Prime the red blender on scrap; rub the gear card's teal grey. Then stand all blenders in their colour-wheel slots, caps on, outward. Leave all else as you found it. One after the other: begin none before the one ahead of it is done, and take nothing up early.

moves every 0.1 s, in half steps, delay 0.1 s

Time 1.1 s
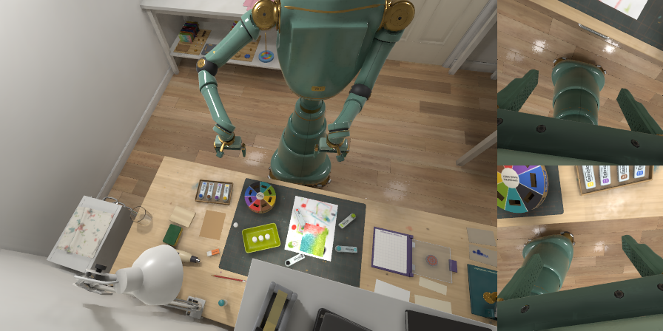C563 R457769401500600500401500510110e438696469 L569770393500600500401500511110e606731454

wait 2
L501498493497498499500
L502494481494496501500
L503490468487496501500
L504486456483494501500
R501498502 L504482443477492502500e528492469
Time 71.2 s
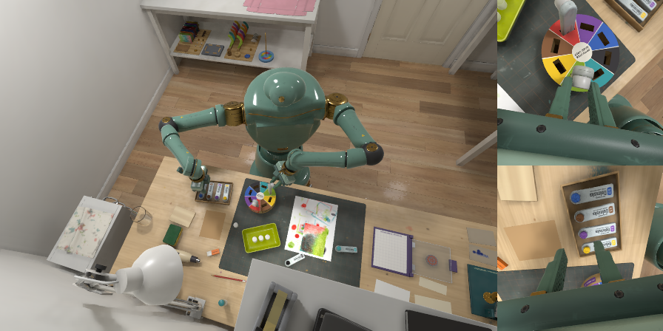C563 R423785366500600500511500599038e385741428 L504797372450585481464499593023e602736377

L501522502500500500515
L501512502500500500511
hold
hold
hold
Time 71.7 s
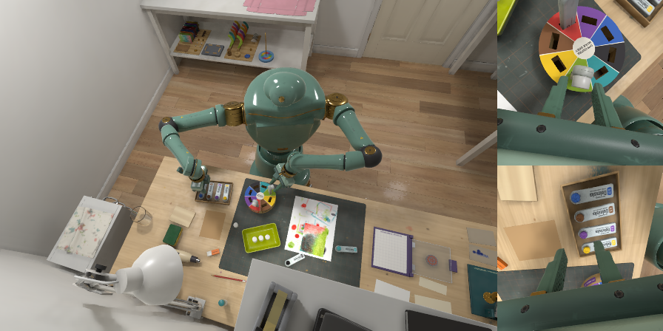C563 R423785366500600500511500599038e385741428 L504802372450585481464499593034e602739376

L501500502
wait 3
R516508486500496491496 L514486507
R533518467501492482500 L535470513500496500500
R554526444502490471500 L560454514510484498500
R569530426501486460500 L581444513522470496500
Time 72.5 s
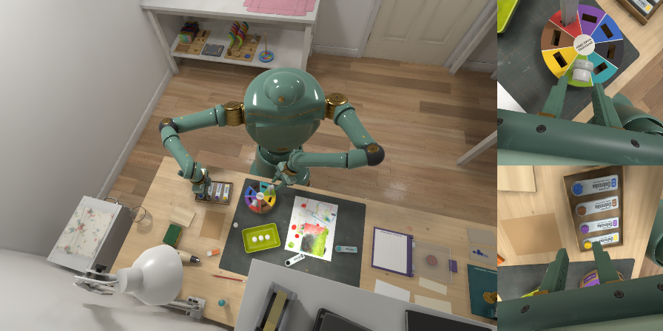C563 R426787363507600501508499600034e386741425 L508799373450585481463499593034e605736377

R578534415500484453500 L598448507533456496500
R581538414500482452500 L610458504541448494500
R580546416500484452500 L616470503543444493500
R573550424498484453500 L618476503543444493500
R560554439498486457500 L620480502545444492500e574500569
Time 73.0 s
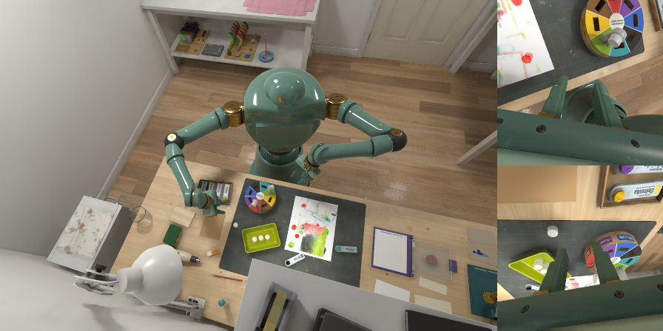C563 R447798341545589508492496600034e395744405 L534787375460591489429477566034e628731391

R545554455499490465500 L620484502545444492500e569502574
R527546472499492474500 L620488502543444493500
R516534486498494481500 L620490502545442492500
R508520494 L620492502545442492500
R503508497498500496500 L619494500545444492500
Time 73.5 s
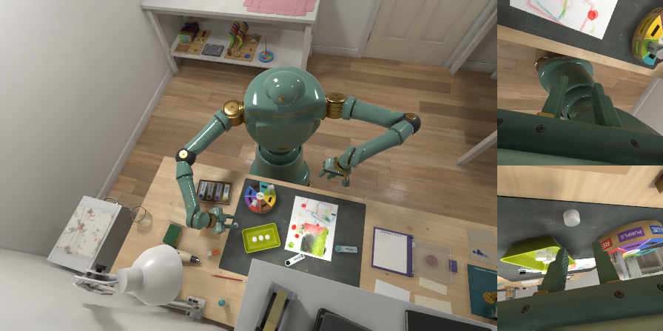C563 R458810330568572514481499598034e405755392 L567783375466594507407465508034e646733411

R500500500499500498500 L617496501543444493500
L617498501543444493500
L617500501545444492500
L610502500542446491500
L597504499536454492500
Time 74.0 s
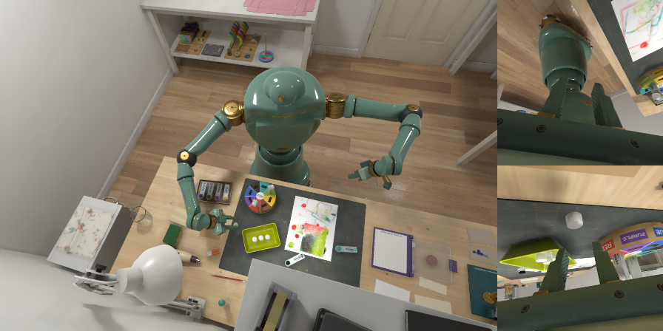C563 R458812330569571514480500598034e406757392 L599782375461588526418479448034e654739425

L581506500531460495500
L559508499524470495500
L539508499515480495500
L522504501509490496500
hold
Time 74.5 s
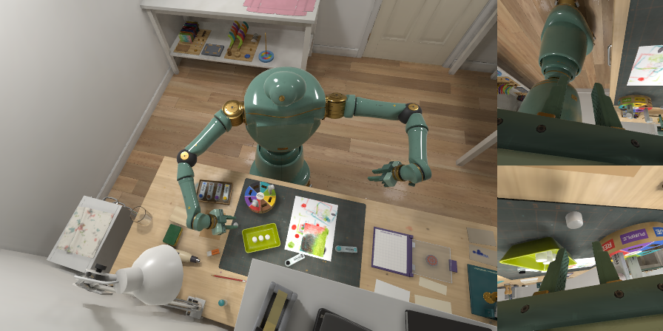C563 R458812330569571514481500598034e406757392 L618784375454582533439498420034e655741428

L503500501
L500500500500500500500e500494500
Le502490499
hold
hold
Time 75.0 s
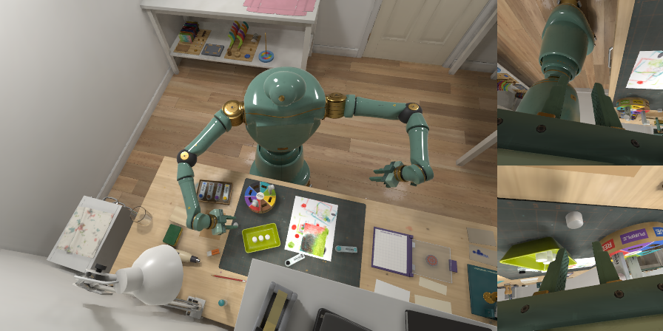C563 R458812330569571514480500598034e406757392 L619784375454582534441500420034e655739428

hold
R501522502
R501544502
R501548502
R501536502
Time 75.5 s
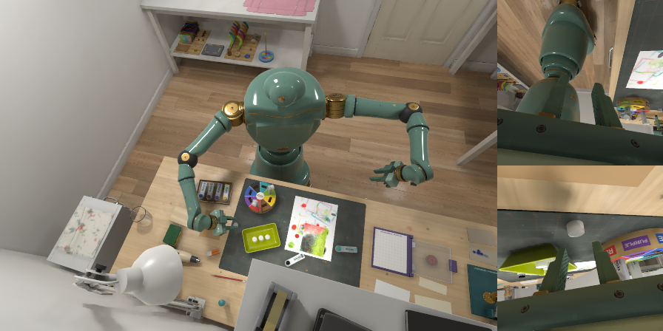C563 R458816330569571514480500598034e407759392 L619784375454582534441500420034e655739428

R501520502
hold
hold
R498498501500500500466
hold
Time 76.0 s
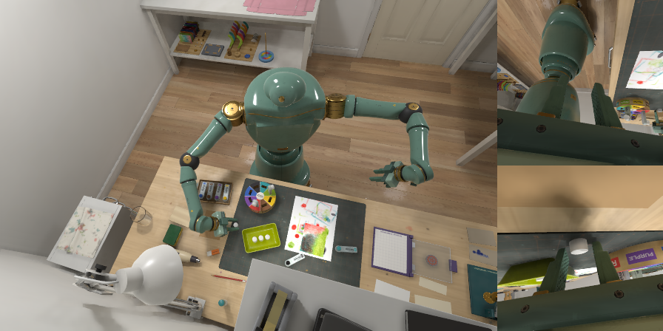C563 R458822330569571514480500598034e408762391 L619784375454582534441500420034e655739428

hold
hold
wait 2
R501476502
R498452505498498501500
R478436532498486501500
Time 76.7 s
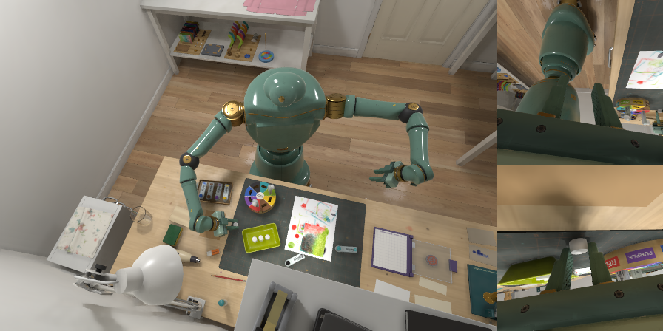C563 R458820330569571514481500598023e407761391 L619784375454582534441500420034e655739428

R456436562500472500500
R438454586502462499500
R431476598502458499500
R433492593502462499500e468478541
R441502578502466499500
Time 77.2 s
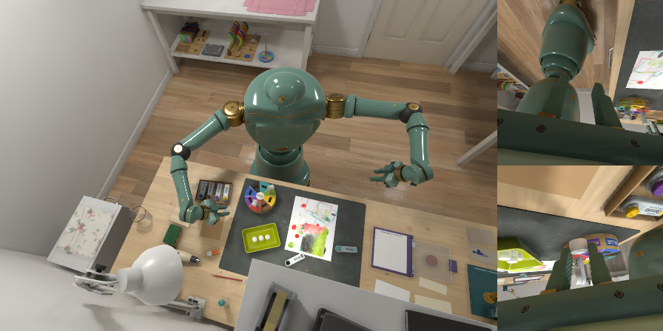C563 R446807347563571529457501590023e397753401 L619784375454582534441500420034e655739428

R458510557503474501500
R471514538503482501500
R485510520
R495504509
R498500505500498500500
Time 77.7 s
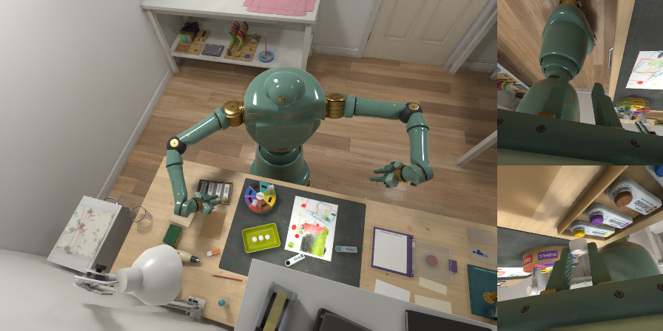C563 R435809360556571542440500580023e394751406 L619784375454582534441500420034e655739428

hold
hold
hold
R518502511500498500500
R537506523502494499500
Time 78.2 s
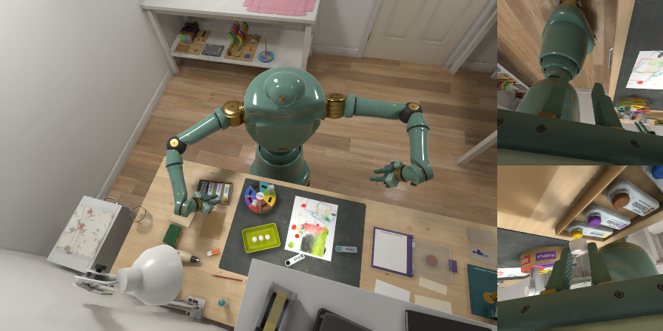C563 R436809361556571543439500579023e394751407 L619784375454582534441500420034e655739428

R538512524502494499500
R528518518500494500500
R516522510
R504522505
R499522503
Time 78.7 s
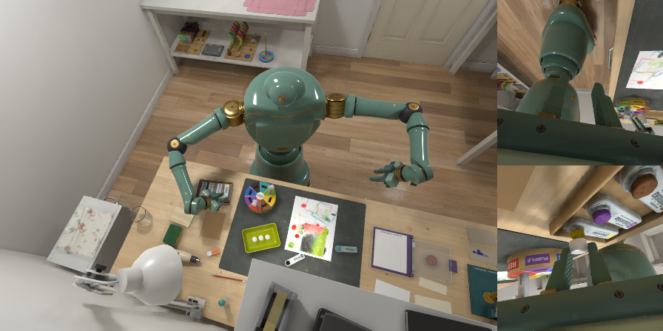C563 R443814366554571546435500576023e394753407 L619784375454582534441500420034e655739428

R500520500
R500520500
R500518500
R498512501
R498512501
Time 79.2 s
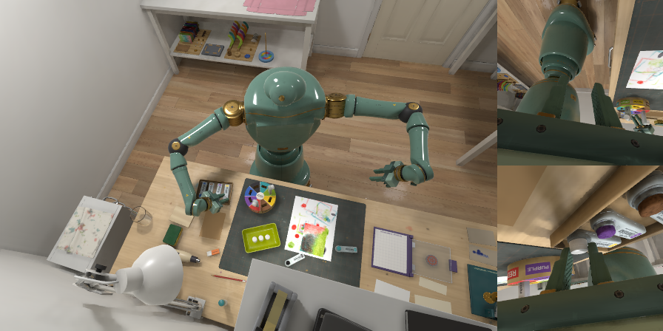C563 R443818365554570546435500576023e394755406 L619784375454582534441500420034e655739428

hold
hold
R499490503
R500466500497502503500
R504430498493510510500
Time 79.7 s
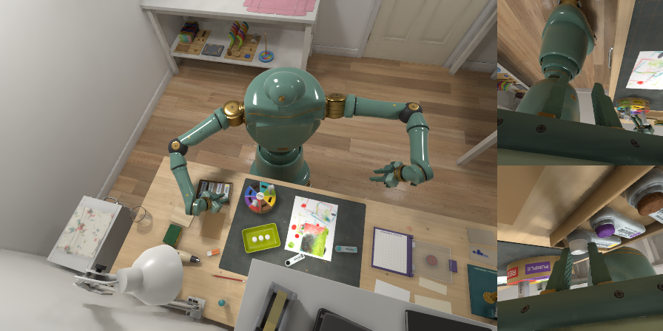C563 R443817365554571546435500576023e394755406 L619784375454582534441500420034e655739428

R511406495488520521500
R522398490481532535500
R536400483476540544500
R551408481473544546500e504454498
R563416479473544546500e520446471
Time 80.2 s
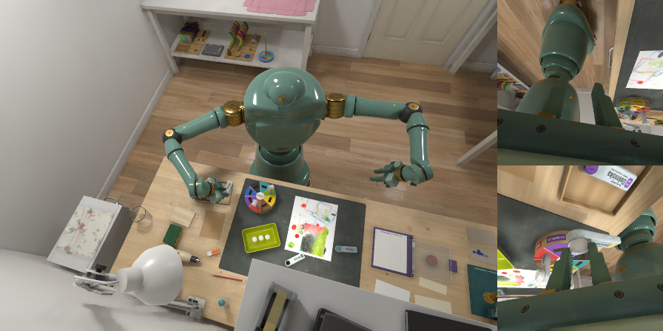C563 R449792362539590519459498591023e390745414 L619784375454582534441500420034e655739428

R574426479473544546500
R583436479473544546500
R590448480473544546500
R595458480471546547500
R597472481471546547500
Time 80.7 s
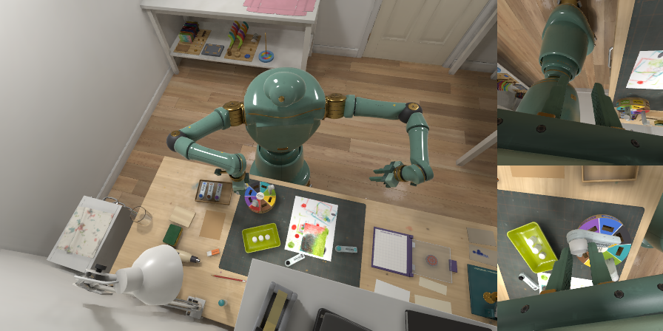C563 R471774357496599486497514599023e404728398 L619784375454582534441500420034e655739428

R600482482472544548500
R602496486472544548500
R600512491471544547500
R589534496473542546500
R572554502475540545500
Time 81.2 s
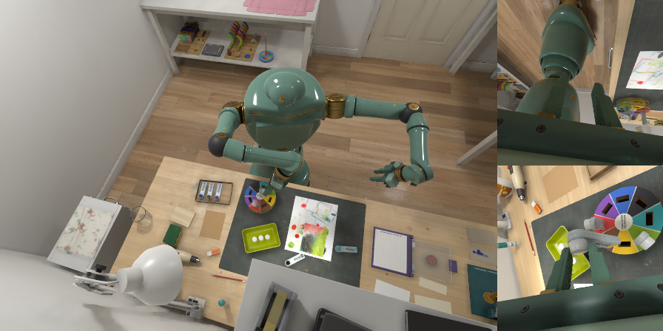C563 R498774353445579474524545586023e454711380 L619784375454582534441500420034e655739428

R546564509476534540500
R519564513479528532500
R501552513486522522500
R493534510492514515500
R494518507497508508500
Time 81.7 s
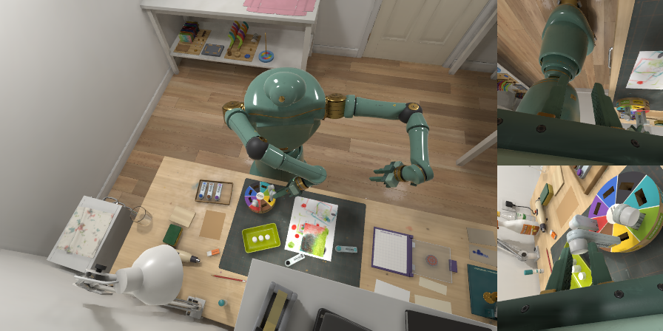C563 R506789355417553481529568567023e490721381 L619784375454582534441500420034e655739428

R497506503
R499502503500500500500
R498500501
hold
hold
R495508504
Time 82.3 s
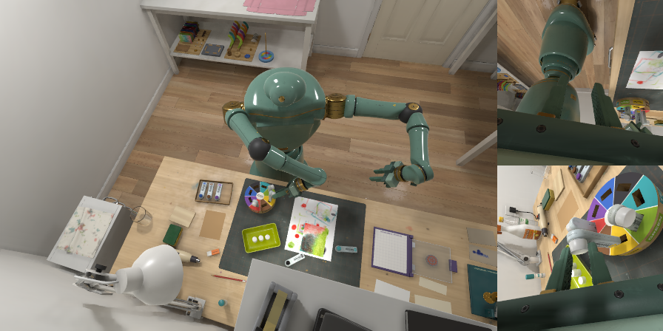C563 R505791356416551482529570566023e492724381 L619784375454582534441500420034e655739428

R491518509500498500500
R493518508
R497514503
R500514500
R500512500
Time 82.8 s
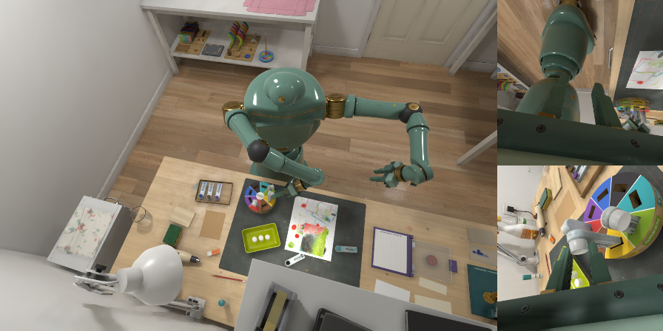C563 R504794357416551482528570566023e491726379 L619784375454582534441500420034e655739428

R499506503
R499502503
hold
hold
R500512500
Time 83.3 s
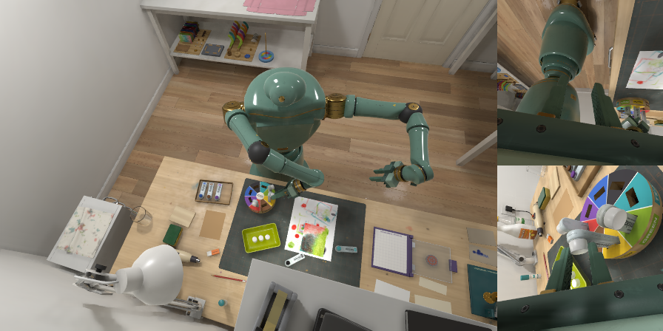C563 R504796357416551482528570566023e491727379 L619784375454582534441500420034e655739428

R500524500
R500526500
R499522503500500500515
R499512503500500500511e496514495
hold
